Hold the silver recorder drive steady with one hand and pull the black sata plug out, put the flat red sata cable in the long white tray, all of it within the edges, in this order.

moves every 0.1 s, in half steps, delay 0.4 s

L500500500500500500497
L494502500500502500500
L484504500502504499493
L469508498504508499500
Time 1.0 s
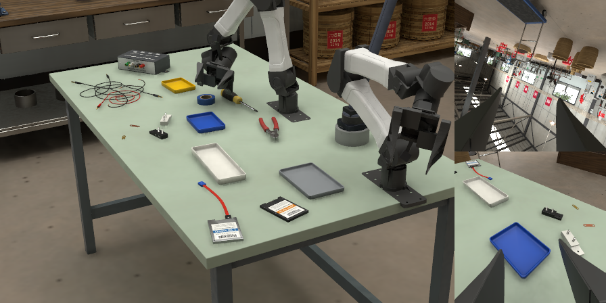C525 R476689793461540417408475532075 L593676604466534412594517470075

L457510499507512498491
L445514496507516498500
L435518496509518496491
L429520496510520494500
L422522496510522492492
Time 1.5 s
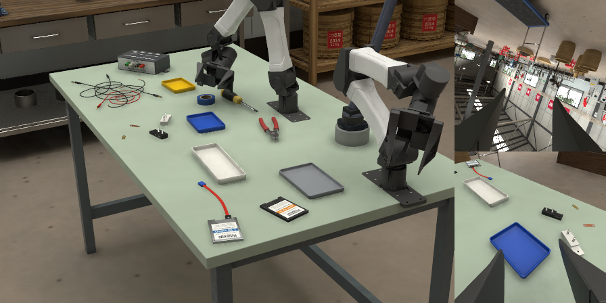C525 R476689793461540417408475532075 L589677604462536415592517466056

L414522496510524492500
L402520495511528490491
L396516494509530488500
L394512493507530487491
L394514493507530487500
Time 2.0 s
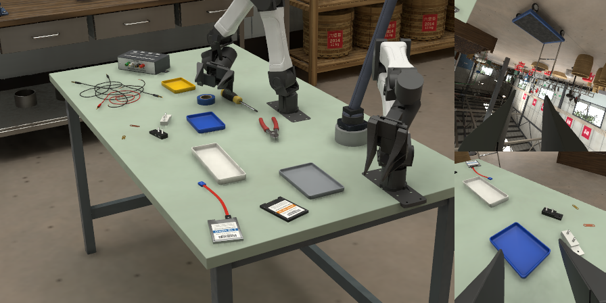C525 R476689793461540417408475532075 L572682603450544426586516452039

L396516494507530487493
L397516492506530485500
L399518492504530485500
L399518492502532484500
L399518492502532484500
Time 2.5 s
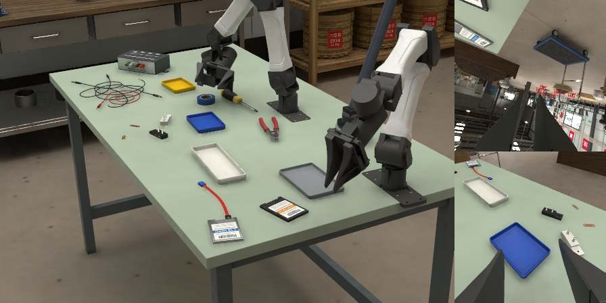C525 R476689793461540417408475532075 L547688603438557445572514432014

L398522494501534482500
L397528498501536480500
L407532501501534480500
L417534501501530482500
L434540501500528484500
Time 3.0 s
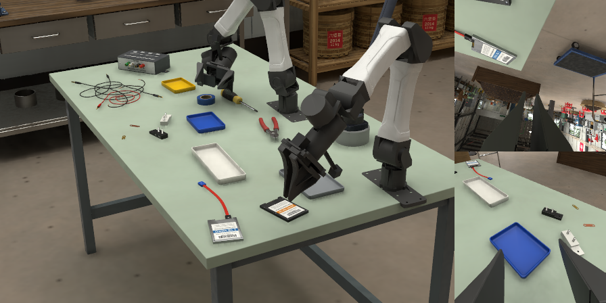C525 R476689793461540417408475532075 L523692602435567464554508416014

L452546502500524485500
L468544504501520490500
L478536505500514492500
L485524502502510494500
hold
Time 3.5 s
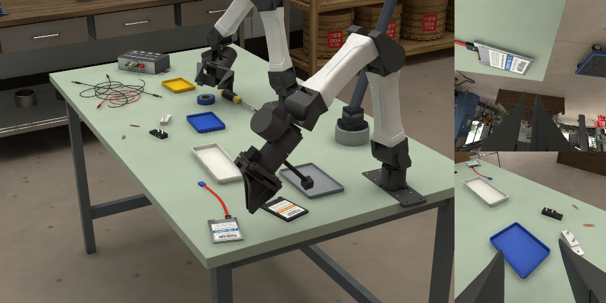C525 R476689793461540417408475532075 L504700601438576480533501405014

hold
hold
R500498485505492505500 L491510504
R500496467512482511493 L484518506502500499500
R501492447522468520500 L476528506502496499500
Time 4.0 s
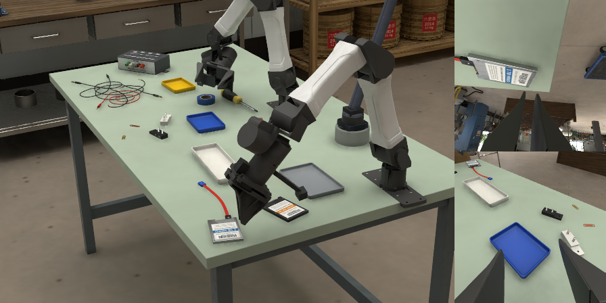C525 R476689793461540417408475532075 L501706601440579484525500403014

R501488432527458530494 L472532505502494499500
R501486418532448537500 L475532502
R501488409533444542494 L482528499
R502490405532440543500 L488522497499498502500
R500492403530440545495 L494520498
R501496401525438546500 L503522503503498497500
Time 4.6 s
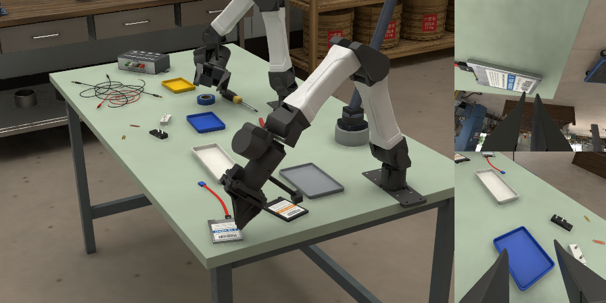C525 R477688784472545415408464511063 L498710602442580485527501404014

R501498401523440547494 L516532510504498491500
R500506403521440547500 L532548521509498482500
R498512402519438546494 L549562527513498474500
R500518403517438546500 L567582538519498468500
R501518401515438547495 L580600550523498458500
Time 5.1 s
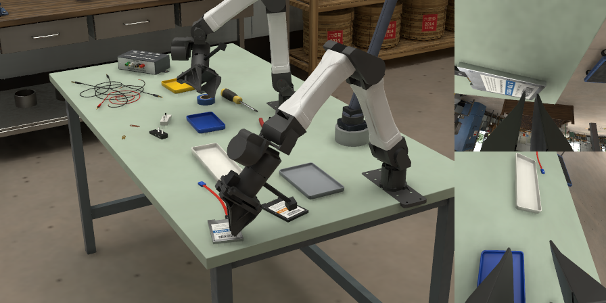C525 R477686761495560420433439459052 L495714602441579484528502404014

R499520401513438547500 L574602573525502459500
R497520402511438546494 L565600593529504460500
R498520402509438546500 L552600625533508461500
R501520401508438548500 L543598652535512462500
R501522399506438547500 L543598660531512459500
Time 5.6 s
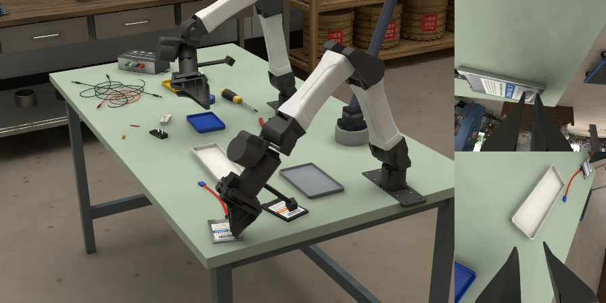C525 R478688737508571430489431428035 L496715602442580484528502404014

R501524399504438547500 L549598653528508456500
R501524399503436544500 L553598648524508455500
R503524402503438544500 L554598642
R503526400501438546500 L553598640522508456500
R503528402499438545500 L552598635520508456500
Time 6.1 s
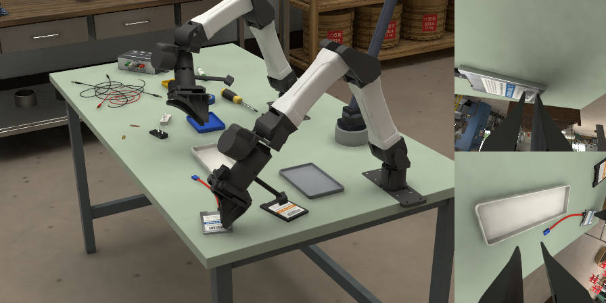C525 R477692713510579440552444435029 L489715615440579489524504403014

R501534409498444541500 L552598627518508455500
R501538424497452536500 L557600614518508455500
R504544445497460528500 L563600599517508457500
R501546463496466524500 L568600588516508455500
R503542474497474518500 L571602578516508455500
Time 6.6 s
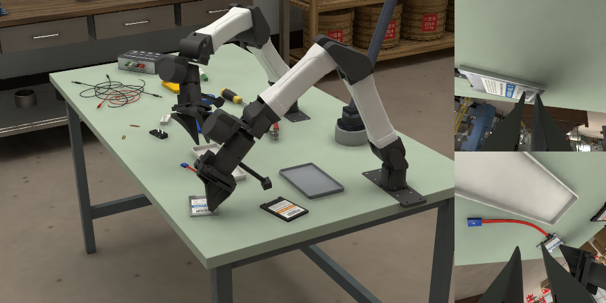C525 R477696688508582444593474475029 L481715635439579490521504402014

R500536485499484512500 L573602569
R500528494500492506500
hold
L585602547
hold
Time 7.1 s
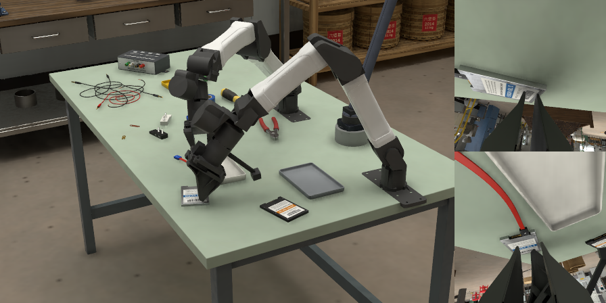C525 R477704676506582443600497507029 L475715648439579491519504402014

R502516499 L585602545
R502520494 L591606532510502453500
R499526487 L599608517505500450500
R493534480502500501500 L603610508503498447500
R490538475 L607612503502496445500
R491540479500502500500 L609612503
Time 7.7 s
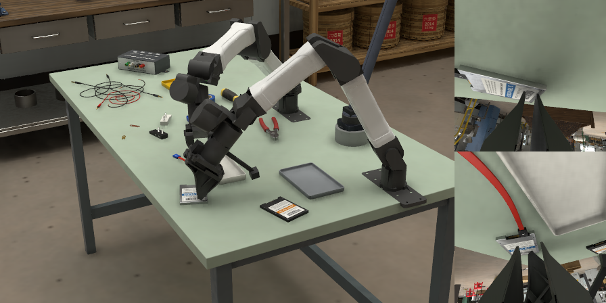C525 R477705675506581442599500510029 L474714649439579491519504402014

R496542484498502499500
R499540489
R501540496 L608612505
R504538501
R506536502
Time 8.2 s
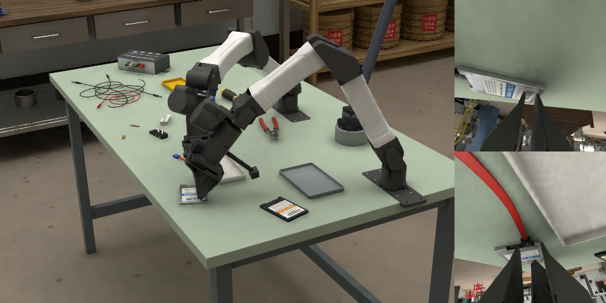C525 R475712671506582442600500510029 L475715648440579490520502402014

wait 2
R505536503504500499471
hold
R503536503
hold
R500534506 L611614504
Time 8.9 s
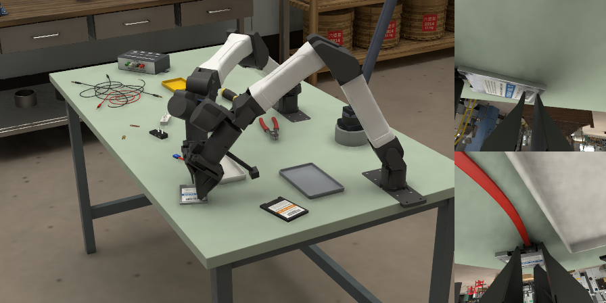C525 R475715670505580441600501509029 L475715648440579490520502402014

R497524520511504499500 L627626498502496438500
R494518538517506498500 L647640493500494430500
R493520558524508496500 L667652485496492420500
R492526579533512494500 L688666476494492412500
R490534601541514492500 L710676470492490403500
R489542621550518490500 L728686464490488394500
R491548640557520488500 L746692459488488387500
R490552657563520487500 L757696455487486383500
R491556671570522485500 L765698451486486381500
R493560680572522484500 L768696448484486380500
R498560650562518485500 L768692448484486380500
R510558612547510487500 L763688450485486382500
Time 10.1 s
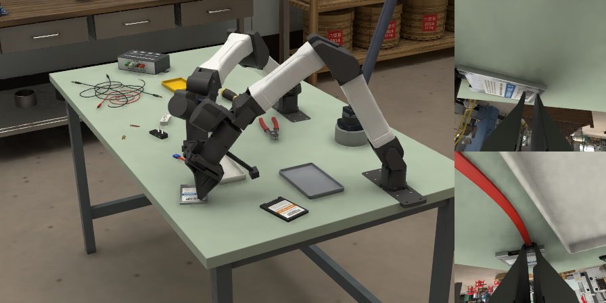C525 R474715672504581442600500508013 L476716647442581489521501402014

R519542571527502492500 L733674461488488396500
R520526540505496495500 L697658475494490412500
R522512512488490499500 L651636492500494430500
R523498491477486500500 L610610506503498447500
R517494490484490500500 L605610509503498447500
